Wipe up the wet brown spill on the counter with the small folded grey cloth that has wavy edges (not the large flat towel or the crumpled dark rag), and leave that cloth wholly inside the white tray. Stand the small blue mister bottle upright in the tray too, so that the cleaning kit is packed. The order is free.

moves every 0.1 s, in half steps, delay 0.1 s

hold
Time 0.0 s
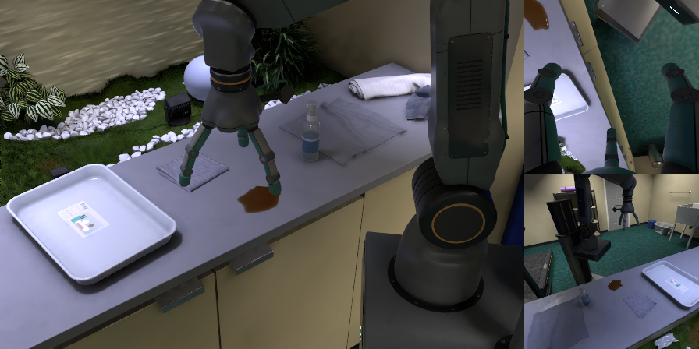C536 R485641448500600500485500401142t500418647i571541647m429541647e560554441

R500498500
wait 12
R496504516t500504500i496498500m504498500
R491508533t500512500i490494500m510494500
R483516560500502500500i490494500m510494500
R477522586500504500500t500510499i491495499m509495499
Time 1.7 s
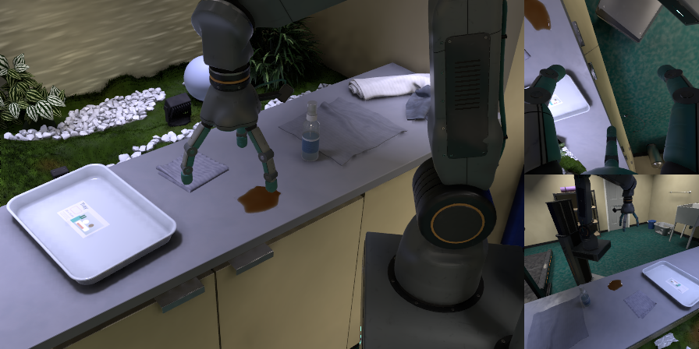C536 R485642451500600500485500401132t500426647i564537647m436537647e559554441

R471530607500506500500t500507500i491495500m509495500
R466534622t500506500i490495500m510495500
R464536628502504501500t500505500i490494500m510494500
R464536632502504501500t500506500i490494500m510494500
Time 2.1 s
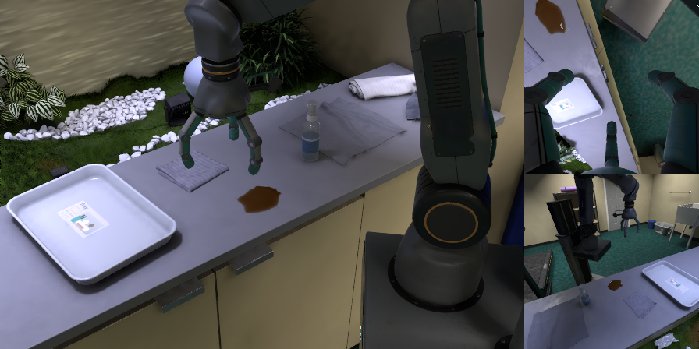C536 R480647468500600499483499402108t500435647i553531647m447531647e551556446

R465536631502506501500t500507500i490494500m510494500
R464536632502506501500t500508500i490494500m510494500
R465536631502506501500t500508500i490494500m510494500
R464536632t500509500i490494500m510494500
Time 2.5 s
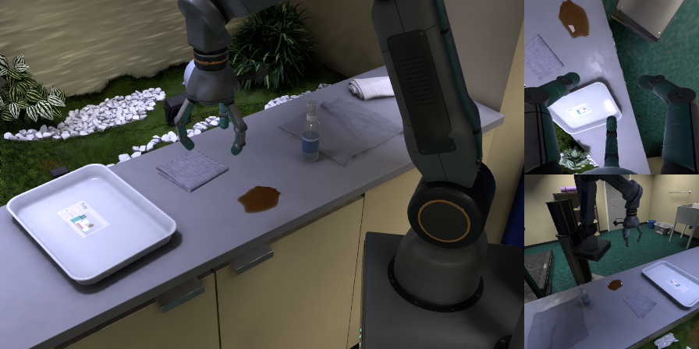C536 R474653491500600499480499402085t500444647i541524647m459524647e540560456

R465536631502504501500t500509500i496497500m504497500
R463538630502504501500t500509500i496498500m504498500
R464544628502506501500t500511500
R465548626t500508499i487493497m513493497
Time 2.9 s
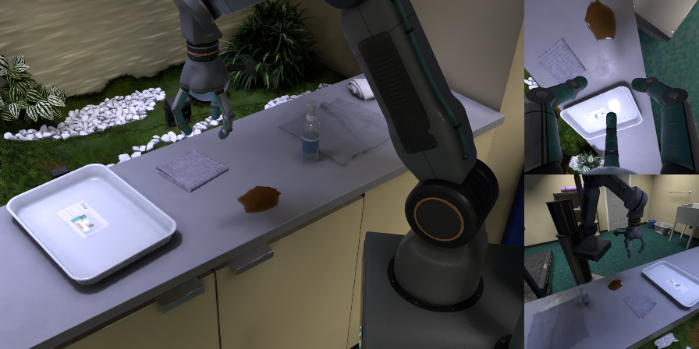C536 R468660515500600499477499403065t500456647i534520647m466520647e527571473

R465554624502504501500t500504500i499499500m501499500
R467560621t500509498i490494497m510494497
R468566619502502501500t500501500i505503501m495503501
R468572612502502501500
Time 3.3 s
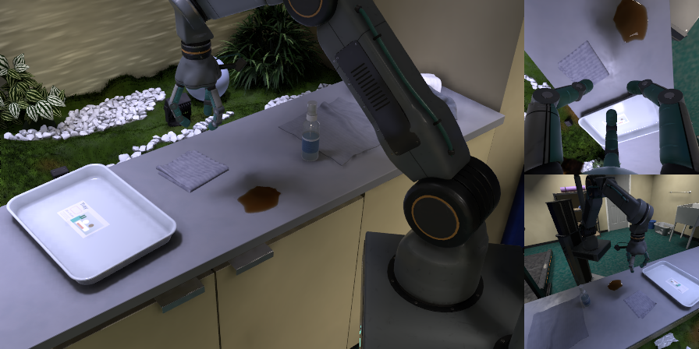C536 R462670536501600499475499403048t500465646i527515645m473515645e518584487

R470572602t500497501
R475570591
R480556570
R486542548
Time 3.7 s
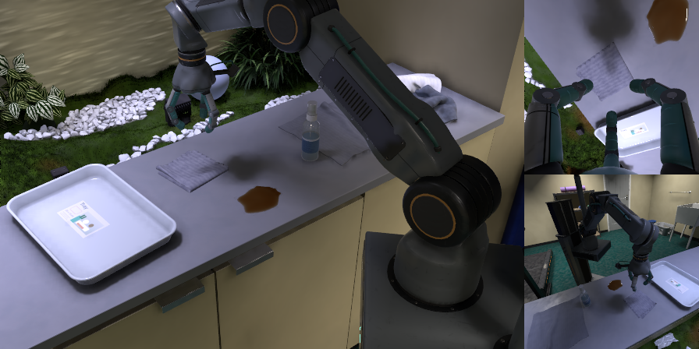C536 R458681551501600499474499403059t500462646i532519647m468519647e513598497

R491522527
hold
hold
hold
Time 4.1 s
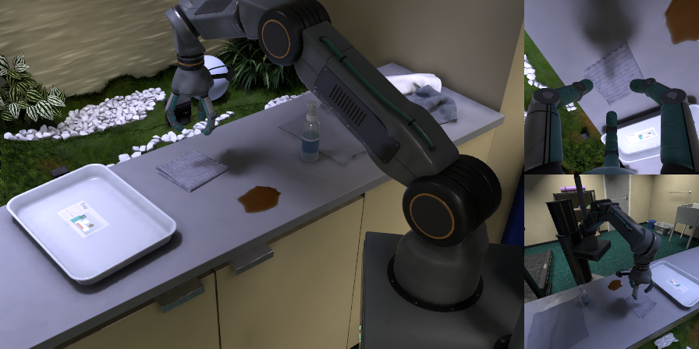C536 R457685556500600500474500403059t500462647i533519647m467519647e511606502

hold
hold
hold
R501496498
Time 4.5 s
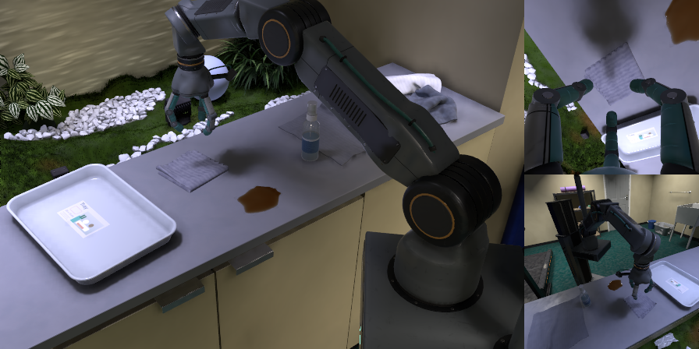C536 R457685556500600500474500403059t500462647i533519647m467519647e511606502

hold
hold
hold
R498510495
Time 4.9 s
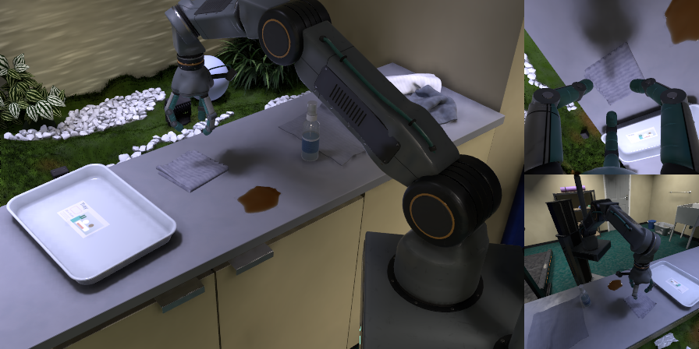C536 R457685556500600500474500403059t500462647i533519647m467519647e511606502

R494528489
R484554480
R480574476
R479580478
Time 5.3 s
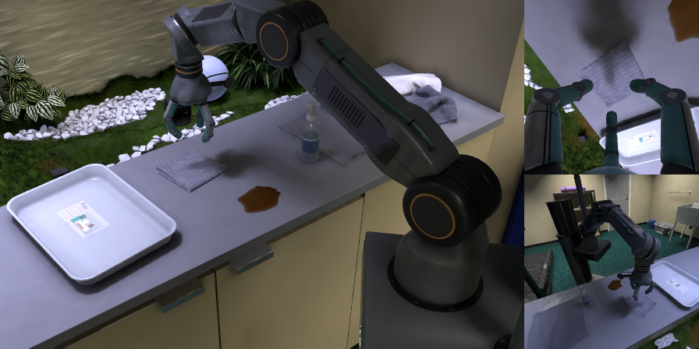C536 R455693554500600500474500403059t500462647i533519647m467519647e509608501

R485576483
R491562490
R496552494
R499544497
